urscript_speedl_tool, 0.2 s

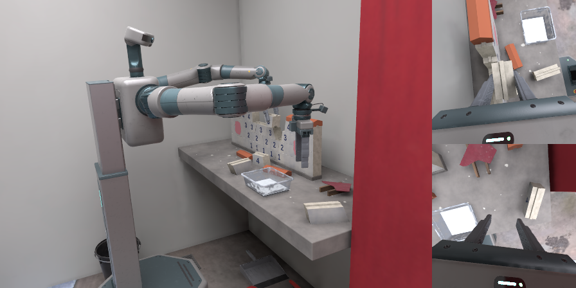R 303 403 1219, 0 100 0, 3 0 -100, 68. L 282 331 1758, 15 91 -38, -92 -1 -40, 49. Base. Camera 592, -2 25 97, 100 6 0

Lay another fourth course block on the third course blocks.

speedl(in_tool([0.081, 0.190, 0.145, 0.00, 0.00, 0.00]), a=5) # right
rq_move(119) # right
speedl(in_tool([0.044, -0.091, 0.020, 0.00, 0.00, 0.00]), a=5) # left
rq_move(177) # left
set_base([0.000, 0.000, 0.00])
